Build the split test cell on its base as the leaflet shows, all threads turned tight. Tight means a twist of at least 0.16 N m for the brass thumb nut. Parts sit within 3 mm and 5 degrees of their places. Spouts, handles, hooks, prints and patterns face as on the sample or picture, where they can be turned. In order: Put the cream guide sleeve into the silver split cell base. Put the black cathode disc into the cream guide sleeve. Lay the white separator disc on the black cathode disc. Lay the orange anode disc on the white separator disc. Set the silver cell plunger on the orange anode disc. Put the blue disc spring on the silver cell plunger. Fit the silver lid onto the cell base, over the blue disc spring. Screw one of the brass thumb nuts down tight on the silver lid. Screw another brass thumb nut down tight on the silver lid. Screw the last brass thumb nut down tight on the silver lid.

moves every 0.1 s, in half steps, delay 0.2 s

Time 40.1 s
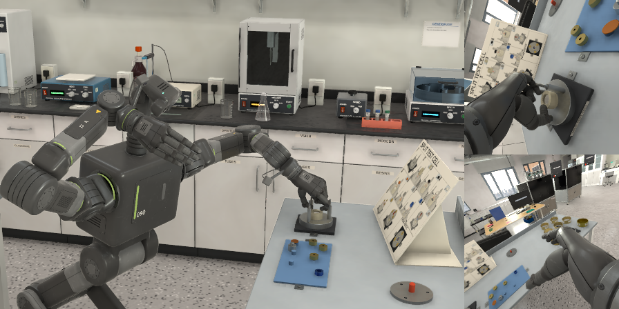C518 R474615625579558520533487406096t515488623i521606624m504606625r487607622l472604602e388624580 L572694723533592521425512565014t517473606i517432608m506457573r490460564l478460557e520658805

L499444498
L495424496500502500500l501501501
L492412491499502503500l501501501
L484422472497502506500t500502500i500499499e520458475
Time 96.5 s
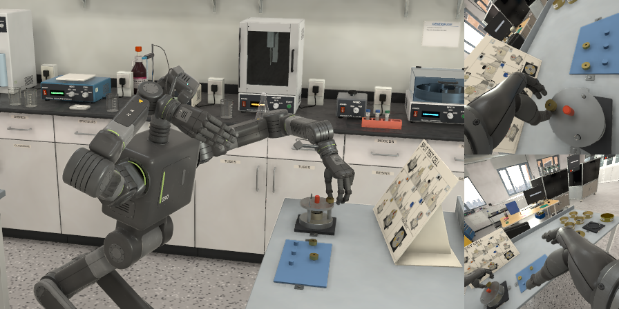C518 R496615661576558529543487411096t515488623i521606624m504606625r487607622l472604602e416624607 L587682715504600493451508587032t510481624i524433626m506433625r490458557l478459552e547646812

L452494493e493488511
L451496524t508500500
L477498544t506504501
L508500546t503507502
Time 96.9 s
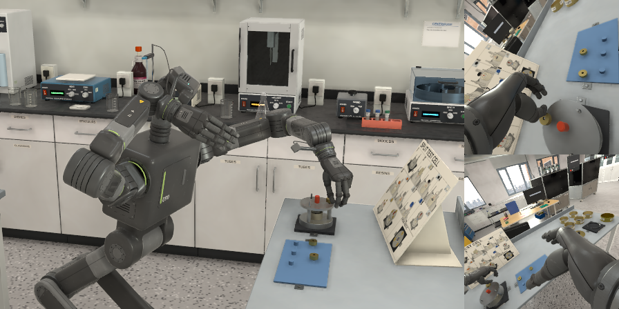C518 R496615660576558529543487411096t515488623i521606624m504606625r487607622l472604602e415624607 L581682711504600492452509587017t514465622i524433626m506433625r490458557l478459552e547644812

L534500531t499508502
L547502510t495507501
L543502482t492502500
L526500457t493495499
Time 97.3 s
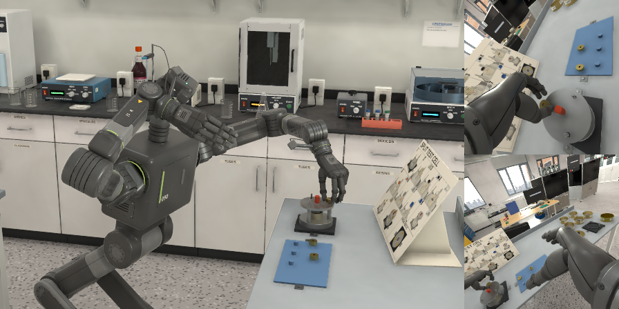C518 R495615661576558529543487411096t515488623i521606624m504606625r487607622l472604602e415624606 L584682718504600493451508587032t520480625i524433626m506433625r490458557l478459552e545646816

L495498452t497491499
L469498462t502490499
L452496493t505492499
L449494520t510497500
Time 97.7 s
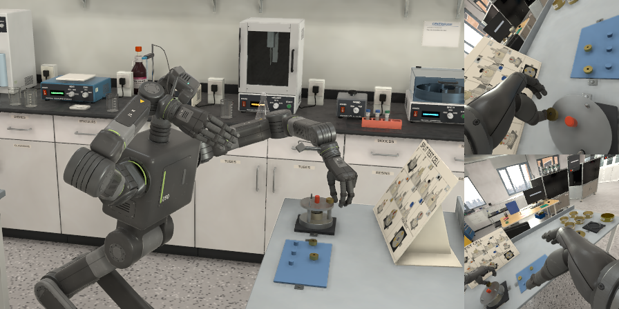C518 R497615660576558529543487411096t515488623i521606624m504606625r487607622l472604602e416624607 L586683711504600493451508587025t505473623i524433626m506433625r490458557l478459552e548645810

L474494543t508504501e480500542
L503496549t504509503
L533498534t500509502
L550502510t496507502
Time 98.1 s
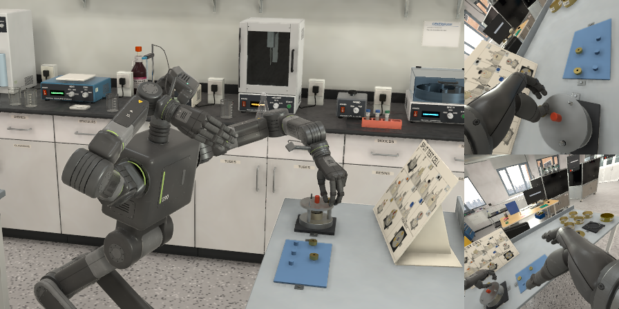C518 R495615660576558529543487411096t515488623i521606624m504606625r487607622l472604602e415624606 L580682716504600492452509587020t520468623i524433626m506433625r490458557l478459552e545645816

L545502478t494503500
L527500455t494497499
L493498448t497493499
L465498460t502492499
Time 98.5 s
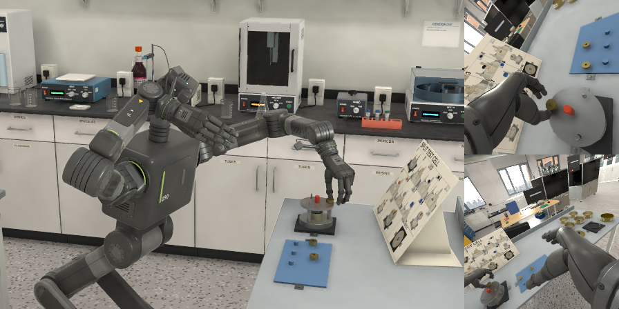C518 R496615661576558529543487411096t515488623i521606624m504606625r487607622l472604602e416624607 L588683715504600493451508587033t512481625i524433626m506433625r490458557l478459552e547645812

L449496492t505494500
L447494521t510499501e485492530
L475496545504498502500t507504501e482494536
L503494549507498505500t503508502e488498523
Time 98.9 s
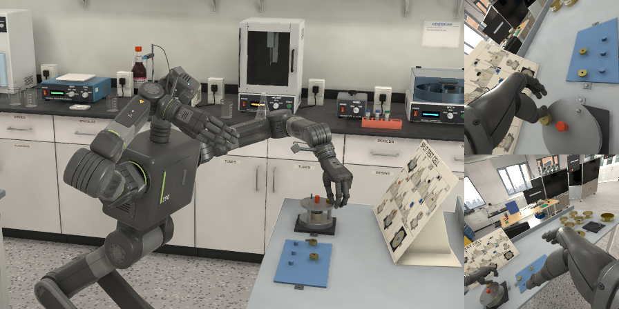C518 R496615660576558529543487411096t515488623i521606624m504606625r487607622l472604602e415624607 L581682711504600493452509587018t514466622i524433626m506433625r490458557l478459552e547644812

L515488538511498507500t500506501
L513480523510500506500t497504501
L518482515t497502500
L527496519504500502500t498500500i500499500m500499500r500501504l500501502
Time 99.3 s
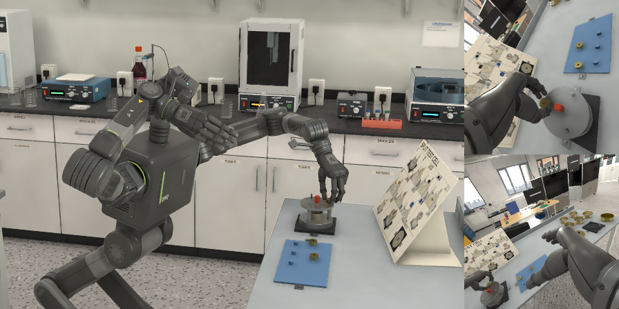C518 R496615661576558529543487411096t515488623i521606624m504606625r487607622l472604602e416624607 L581681719501600498451502587026t517474624i524433626m506433625r490458557l478459552e546643815

L521512520503500501500l501503503
L502520515l500501503
L467516496r500500502l500500502
L447504475r500500502l500500502
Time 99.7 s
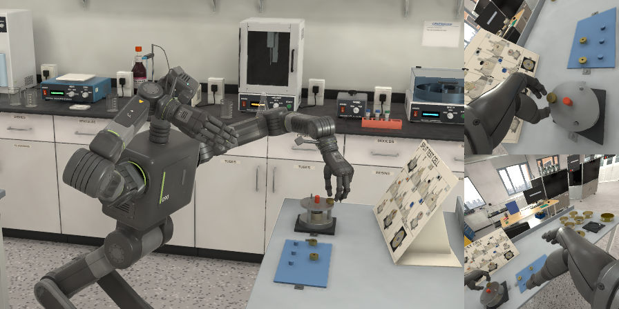C518 R496615660576558529543487411096t515488623i521606624m504606625r487607622l472604602e416624607 L585682722500600500451500587027t515474624i524432626m506432625r490459561l478461555e545645816

L456498463i499502499r500500502
L486496469i499504499r500500502l501500502
L529498495i500501500r500500502
L554498522l501500502e499502503
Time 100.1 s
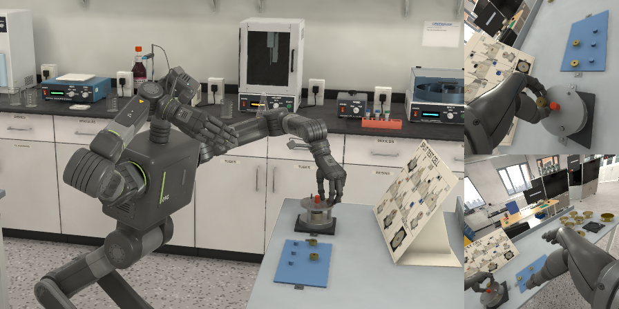C518 R496615660576558529543487411096t515488623i521606624m504606625r487607622l472604602e416624607 L579683717500600500451500587027t515474624i523432625m506432625r490459563l478461557e546644813

L540498537r500501501e493504516
L507498533t498497500r500501501e487502526
L465498507
L443496477
